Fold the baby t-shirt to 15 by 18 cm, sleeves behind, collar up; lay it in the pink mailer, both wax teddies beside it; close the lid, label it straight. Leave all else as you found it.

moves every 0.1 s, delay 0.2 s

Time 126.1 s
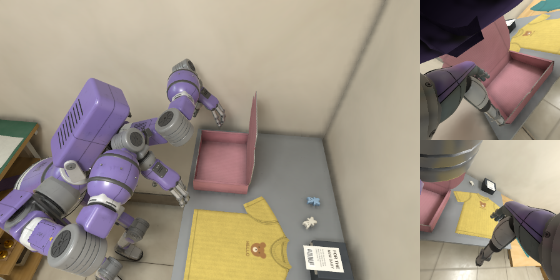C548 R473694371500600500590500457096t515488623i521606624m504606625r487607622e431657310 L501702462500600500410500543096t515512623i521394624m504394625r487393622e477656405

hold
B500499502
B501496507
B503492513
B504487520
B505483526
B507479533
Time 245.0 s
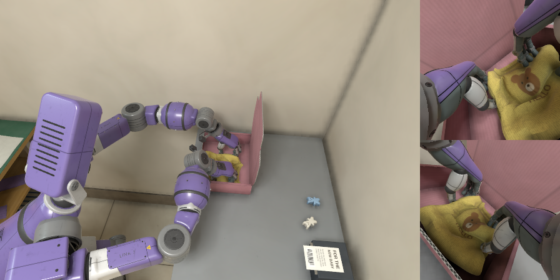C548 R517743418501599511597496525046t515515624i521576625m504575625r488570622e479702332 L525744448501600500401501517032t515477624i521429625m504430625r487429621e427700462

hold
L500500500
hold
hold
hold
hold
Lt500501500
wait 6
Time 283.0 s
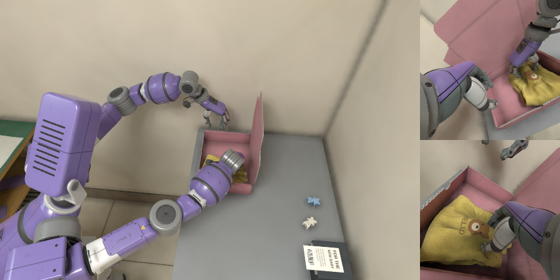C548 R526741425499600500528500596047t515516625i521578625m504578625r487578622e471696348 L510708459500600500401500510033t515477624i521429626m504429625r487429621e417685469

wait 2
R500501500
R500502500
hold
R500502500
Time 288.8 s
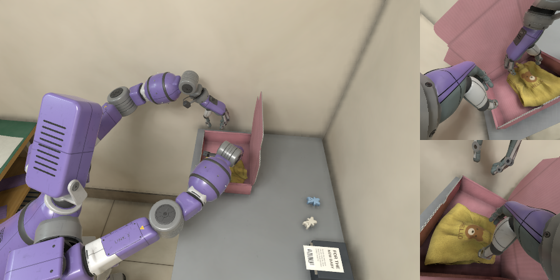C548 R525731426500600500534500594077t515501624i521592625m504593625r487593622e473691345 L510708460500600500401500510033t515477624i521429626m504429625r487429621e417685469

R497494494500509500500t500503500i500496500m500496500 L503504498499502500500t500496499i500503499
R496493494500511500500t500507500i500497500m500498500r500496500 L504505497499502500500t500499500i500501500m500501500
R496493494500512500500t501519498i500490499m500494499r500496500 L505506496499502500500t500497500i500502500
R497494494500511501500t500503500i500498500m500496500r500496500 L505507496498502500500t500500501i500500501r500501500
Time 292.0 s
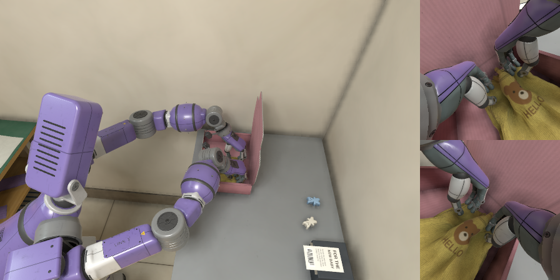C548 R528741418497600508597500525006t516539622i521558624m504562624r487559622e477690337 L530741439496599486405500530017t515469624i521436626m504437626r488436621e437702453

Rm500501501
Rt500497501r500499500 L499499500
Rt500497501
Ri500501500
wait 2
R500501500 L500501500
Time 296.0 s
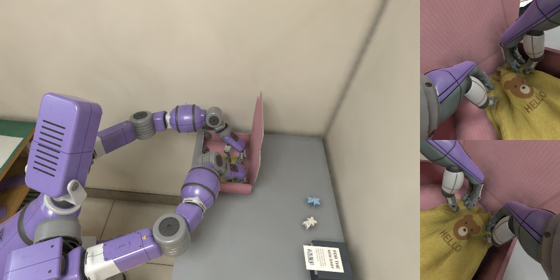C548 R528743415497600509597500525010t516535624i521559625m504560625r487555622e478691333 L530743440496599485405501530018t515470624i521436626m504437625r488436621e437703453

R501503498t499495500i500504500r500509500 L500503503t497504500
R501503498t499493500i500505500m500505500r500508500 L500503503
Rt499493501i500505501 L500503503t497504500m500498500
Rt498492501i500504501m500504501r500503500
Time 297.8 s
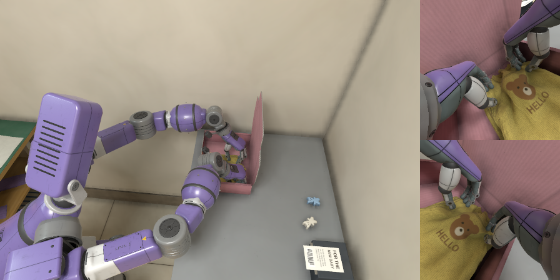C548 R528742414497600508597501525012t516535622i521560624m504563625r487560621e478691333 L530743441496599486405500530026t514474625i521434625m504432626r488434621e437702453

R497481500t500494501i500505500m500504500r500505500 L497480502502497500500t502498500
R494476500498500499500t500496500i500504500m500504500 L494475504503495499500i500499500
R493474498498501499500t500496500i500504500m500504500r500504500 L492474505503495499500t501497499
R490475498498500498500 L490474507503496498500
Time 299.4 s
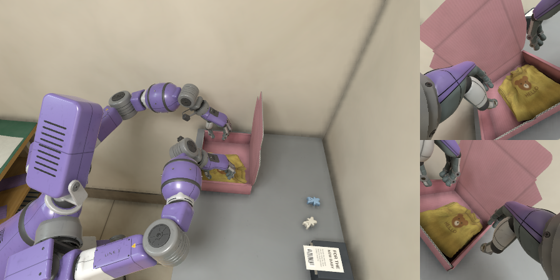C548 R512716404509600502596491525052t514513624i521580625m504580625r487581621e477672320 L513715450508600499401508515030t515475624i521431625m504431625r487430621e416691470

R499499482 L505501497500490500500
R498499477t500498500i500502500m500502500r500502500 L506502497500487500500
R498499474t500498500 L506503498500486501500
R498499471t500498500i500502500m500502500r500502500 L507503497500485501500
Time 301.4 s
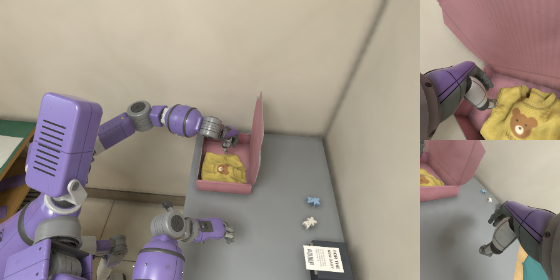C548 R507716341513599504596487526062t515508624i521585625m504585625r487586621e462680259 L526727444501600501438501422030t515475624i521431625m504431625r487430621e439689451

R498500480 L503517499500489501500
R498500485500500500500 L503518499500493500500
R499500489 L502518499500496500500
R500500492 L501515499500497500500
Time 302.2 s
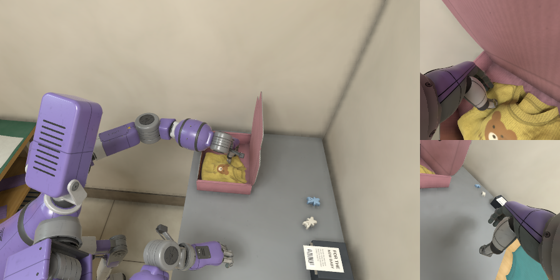C548 R506717325514599504596486526063t515508624i521586625m504585625r487586621e450686247 L528741443500600499460499408030t515475624i521431625m504431625r487430621e445696442

hold
L500501500
L500502500
L500502500
L500503500
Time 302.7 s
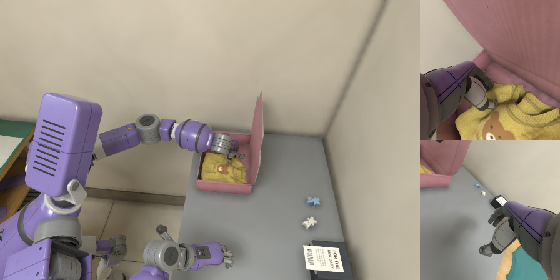C548 R506717325514599504596486526063t515508624i521586625m504585625r487586621e450686247 L528742443500600499462499408030t515475624i521431625m504431625r487430621e446696441

L500503500
L500503500
hold
R501500500 Lt501500500
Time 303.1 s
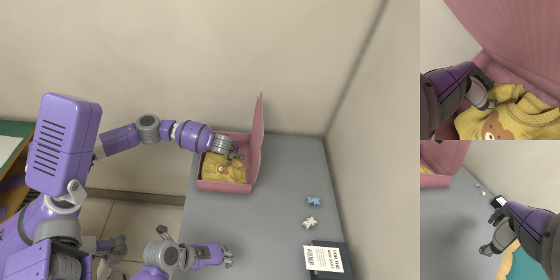C548 R506717325514599504596486526063t515508624i521586625m504585625r487586621e450686247 L528743443500600499462499408030t515475624i521431625m504431625r487430621e446697441

L500503500t501498500i500501500m500502500r500502500
L500503499t501494499i500503499r500506500
L500503498t501486497i500507499m500504499
L500503497t502477493i499512497m501506498
L500503497t503471488i499517495m501509497r500502500
L500503497t503475489i499516494m500509497r500503500
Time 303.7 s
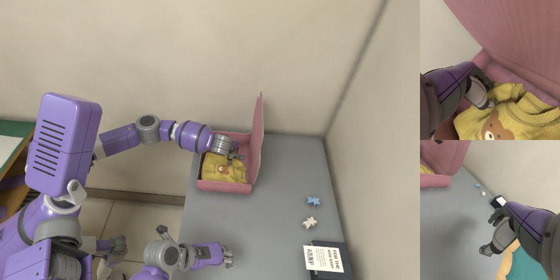C548 R506717325514599504596486526063t515508624i521586625m504585625r487586621e450686247 L528743443500600500462500408022t515471623i521434625m504433625r487435621e446697441

L500502497i500514495m500508498r500503500
L500502497r500503500
L500503497t503480490i500517494m501509498r500503500
L500503497r500503500
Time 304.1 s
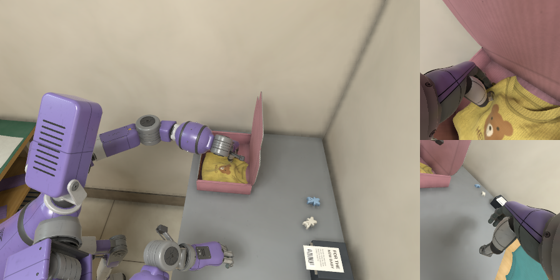C548 R506717325514599504596486526063t515508624i521586625m504585625r487586621e450686247 L528744442500600500462500408002t516456620i520439624m504438623r487438621e446697441

L500503497t503477488i499519493m500510496r500503500
L501504497i498519493m500510496r500503500
L500504497t503475487i498520492m500511496
L500503496t503473485i499522491r500502500
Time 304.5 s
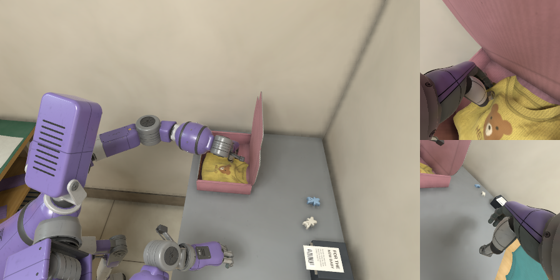C548 R506717325514599504596486526063t515508624i521586625m504585625r487586621e450686247 L528744441500600500462500408002t517456620i522440624m505439624r487441622e446697441

Lm500511496r500502500
L500504497t503472484i498523490m500512495r500503500
L500503497t502471484i491520492m501513495
Li492520491m501514494r500503499
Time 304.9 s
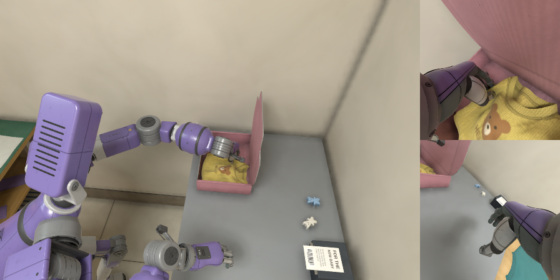C548 R506717325514599504596486526063t515508624i521586625m504585625r487586621e450686247 L528743440500600500462500408001t518457621i529442624m504439625r487443622e446697440

Li497523490
L500504500500500500500t505470483r500503499
Lm501514494
hold
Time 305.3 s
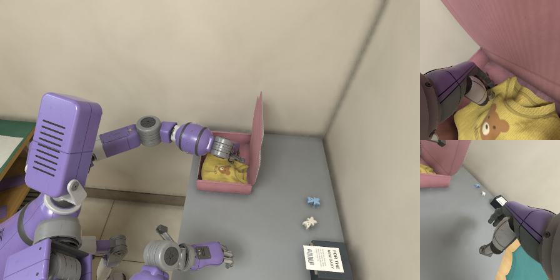C548 R506717325514599504596486526063t515508624i521586625m504585625r487586621e450686247 L529743439500600500462500408001t517457621i527442625m504440625r487445622e446697440

Lt504469482
hold
Lm501514494
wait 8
L498503500
L497502500
L497501500
L496500500
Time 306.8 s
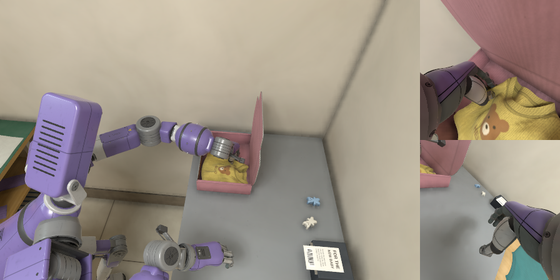C548 R506717325514599504596486526063t515508624i521586625m504585625r487586621e450686247 L528743439501600500461500408001t516457621i526442625m503440625r487446622e446697440

Lt502477489i494518492m501511495r501500500
Lt500495498i495508497m501505498r501496500
Lt499510503i495497500m501498500r500492500
Lt499513503i497496500m501497500r500492500
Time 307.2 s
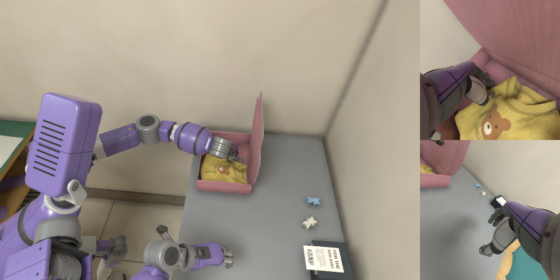C548 R506717325514599504596486526063t515508624i521586625m504585625r487586621e450686247 L527743440500600500461500408001t516457621i526442625m503440626r487446622e445697441

Lt500513503i498495501
Lt500510502i499496501r500498500
Lt500507501i499497500m500498500
Lt500506500i499496500m500497500r500499500
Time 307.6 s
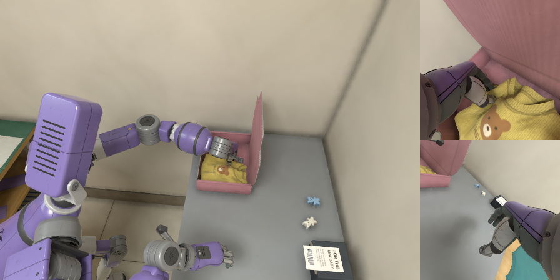C548 R506717325514599504596486526063t515508624i521586625m504585625r487586621e450686247 L527743439500600500461500408014t515467624i521439625m504438625r487437622e445697441

hold
L500500500i500496500r500498500
L500497500m499500500
L500494500t500502500i501497500m500499500r500498500
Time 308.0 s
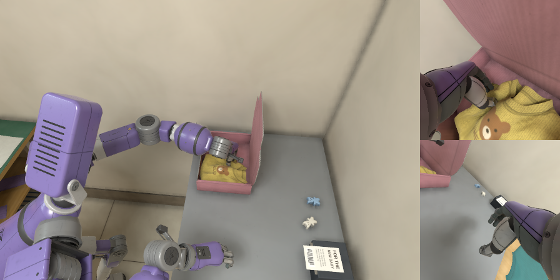C548 R506717325514599504596486526063t515508624i521586625m504585625r487586621e450686247 L527743440500600500461500408023t515473625i520435625m504435625r487436622e445697441

L500490500t500501500i501499500
L500485500t500499500r500498500
L499480500t500498500i500501500
L499479500t500498500
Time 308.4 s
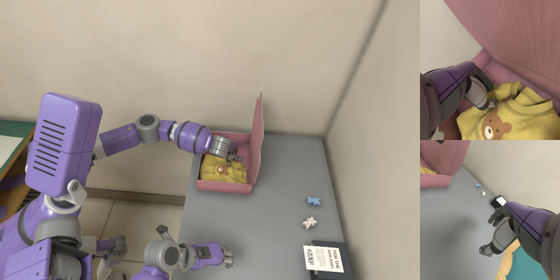C548 R506717325514599504596486526063t515508624i521586625m504585625r487586621e450686247 L527741440500600500461500408027t515475625i521432625m504434625r487434622e445696441

L499486500i500501500
Lt500499500
hold
hold
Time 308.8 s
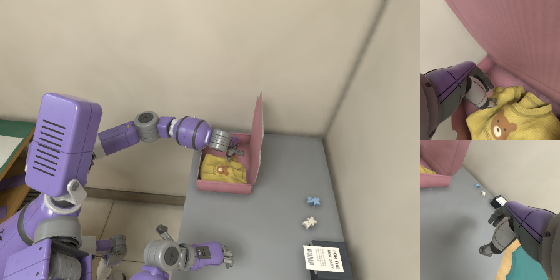C548 R506717325514599504596486526063t515508624i521586625m504585625r487586621e450686247 L527733440500600500462500408025t515473625i521433625m504434625r487433622e445693441

L499496501500504500500
L498491501500508500500m500499500
L496486502500512500500
L495485502500515500500t500501500i500499500r500499500
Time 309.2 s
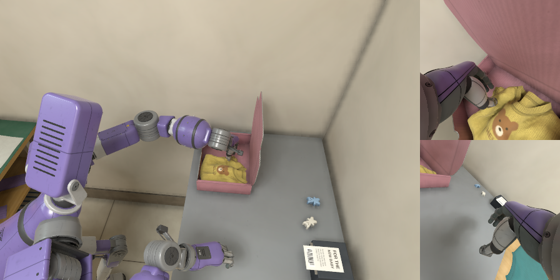C548 R506717325514599504596486526063t515508624i521586625m504585625r487586621e450686247 L526732440500600500458500409024t515473625i521434625m504434625r487433622e445693442

L495485503500517500500
L494486502500517500500m500499500
L494488502500517499500e485494518
L493489503501517499500t500501500i500499500r500499500
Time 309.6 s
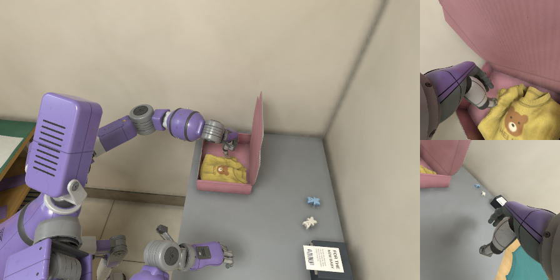C548 R506717325514599504596486526063t515508624i521586625m504585625r487586621e450686247 L524726441500600500439500421026t515474625i521433625m504433625r487432622e440691449

L492491503501517498500
L492491502501517498500m500499500
L492492503501516498500
L492492503501516498500t500501500i500499500r500499500
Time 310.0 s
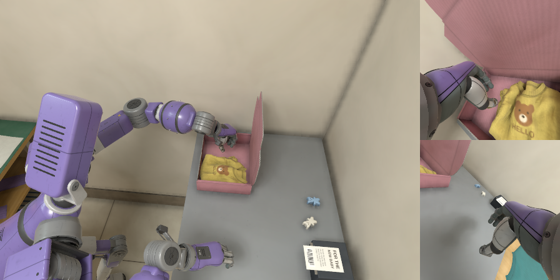C548 R506717325514599504596486526063t515508624i521586625m504585625r487586621e450686247 L521721442503600501421503439027t515474625i521432625m504432625r487431622e434689456

L491493503501517498500
L491495503501517498500
L492497502500515499500
L493498502500513499500
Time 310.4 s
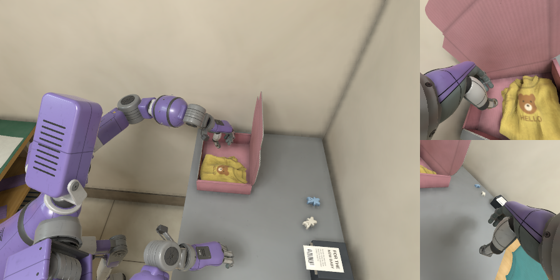C548 R506717325514599504596486526063t515508624i521586625m504585625r487586621e450686247 L518718443506600502408507460029t515475625i521431625m504431626r487431622e427690463

L494498502500509499500
L496499502501506499500
L498500501
L499500500500501500500e498496501
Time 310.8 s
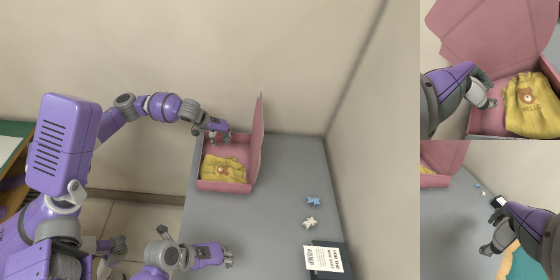C548 R506717325514599504596486526063t515508624i521586625m504585625r487586621e450686247 L515717444508600502403509477029t515475625i521431625m504431626r487430622e421691467

hold
hold
L499504496500502501500
L496508490500504502500
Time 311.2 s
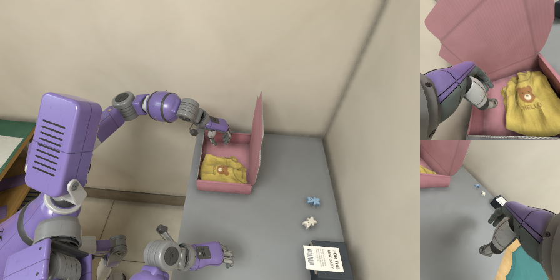C548 R506717325514599504596486526063t515508624i521586625m504585625r487586621e450686247 L515717444509600502403509478029t515475625i521431625m504431626r487430622e420691468

L494512485499506502500
L493514482499508502500i500501500r500501500
L492517481500509503500
L493518481500509503500t500499500m500501500
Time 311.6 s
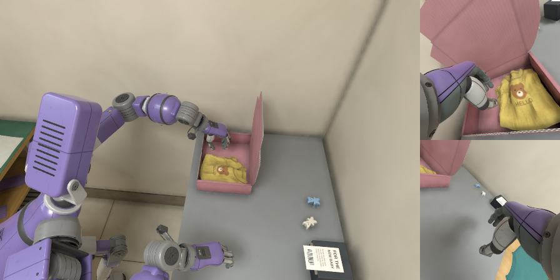C548 R506717325514599504596486526063t515508624i521586625m504585625r487586621e450686247 L513721439507600501401507485029t515475625i521431625m504431626r487430622e420692468

L493518480499508503500
L493519480499508503500
L495521484500507502500
L496523488500506502500
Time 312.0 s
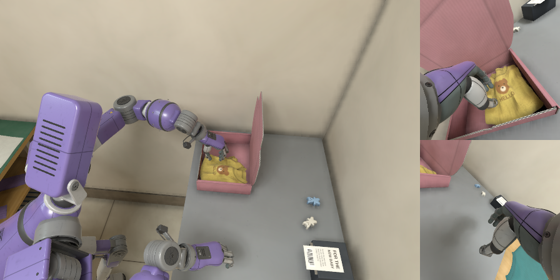C548 R506717325514599504596486526063t515508624i521586625m504585625r487586621e450686247 L510728430502600500400502498027t515474625i521432625m504432625r487431622e420695468

L498521494
L499520498e499505501
L499516500
L499511500
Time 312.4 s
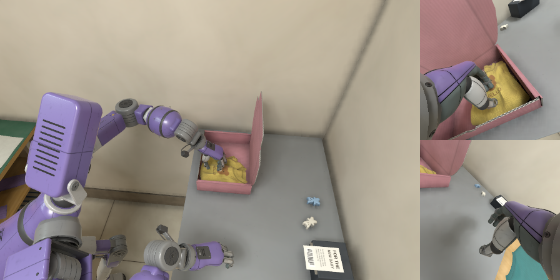C548 R506717325514599504596486526063t515508624i521586625m504585625r487586621e450686247 L508737426500600500400500505027t515474625i521432625m504432625r487431622e421699467

L500506499
L500503500
hold
Lm500499500
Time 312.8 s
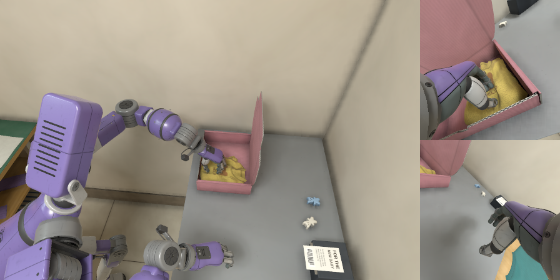C548 R506716325514599504596486526063t515508624i521586625m504585625r487586621e450686247 L508742426500600500400500505027t515474625i521432625m504432625r487431622e420701468

hold
L500501500
L500502500
L500502500
L500502500
L500502500
L500502500
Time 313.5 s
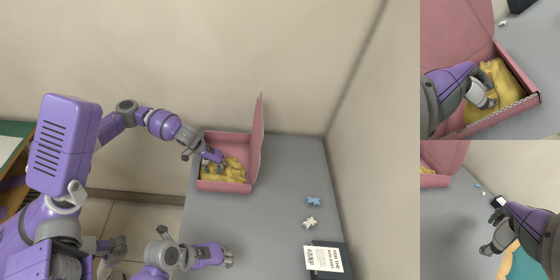C548 R506717325514599504596486526063t515508624i521586625m504585625r487586621e450686247 L508742426500600500400500505027t515474625i521432625m504432625r487431622e420701468

L500502500m499499500
Lt500498500i500502500m500501500r500502500
L501502500t500494499i500503500r500506500
Lt501486496i500507498m500503499
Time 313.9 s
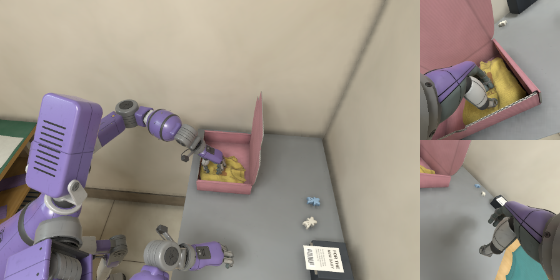C548 R506717325514599504596486526063t515508624i521586625m504585625r487586621e450686247 L508743426500600500400500505027t515474625i521432625m504432625r487431622e420701468

L502502500t502477492i499512496m500506498r500505500
L502502500t503472488i499516494m500509497
L501502500t503475488i499515495m500509498
L501502500t503479489i500514495m500507498r500502500
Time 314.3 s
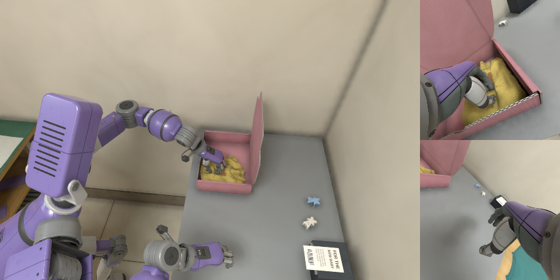C548 R506717325514599504596486526063t515508624i521586625m504585625r487586621e450686247 L508743426500600500400500505009t516461621i521439624m504436624r487437622e420701468

L502502500t503479489i500516494m500506498r500503500
Lt503478488i500518493m501506498r500504500
L502502500
Lt503478488m501506498r500503500
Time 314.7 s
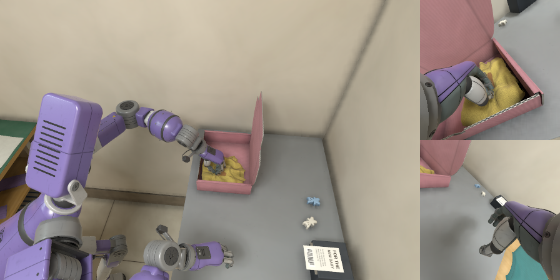C548 R506717325514599504596486526063t515508624i521586625m504585625r487586621e450686247 L509744426500600500400500505000t516453619i521441623m504443622r487440622e421702467

L502503499t503477487i497519492m500507498r500503500
Lt503477487
L502503500t504476486i497520492m500508497
Lt504475485i498521491r500501500
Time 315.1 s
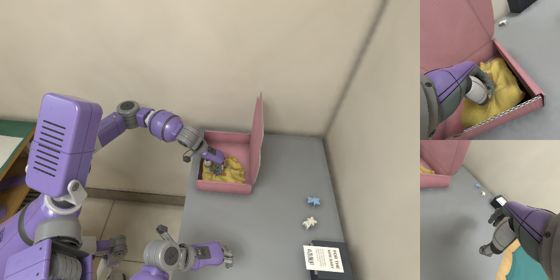C548 R506717325514599504596486526063t515508624i521586625m504585625r487586621e450686247 L510744426500600500400500505000t516452619i523442624m505444623r487443622e421702467

Lm500508497r500501500
Lt504474485r500502500
Lt504474485m500509497
Lt504474485i493518492
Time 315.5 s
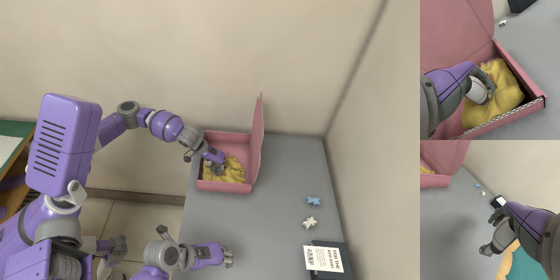C548 R506717325514599504596486526063t515508624i521586625m504585625r487586621e450686247 L510744426500600500400500505000t516452619i525445624m504445623r487445622e421702467

Lm501509496r500501500
Lt504473484r500502500
L500503500i493519491m501510496
hold
L500503500t504472483i494520490
Li496521490r500501500
